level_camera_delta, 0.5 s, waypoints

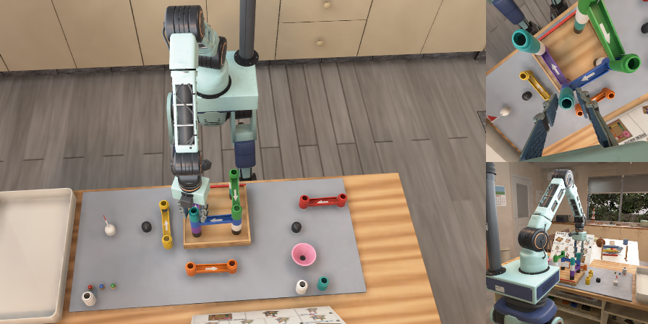R -130 1369 714, -1 100 0, 97 1 -25, 44. Base. Camera 1541, 1 83 55, 100 -1 0

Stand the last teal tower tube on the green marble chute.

R502458499499500500509 B500500500
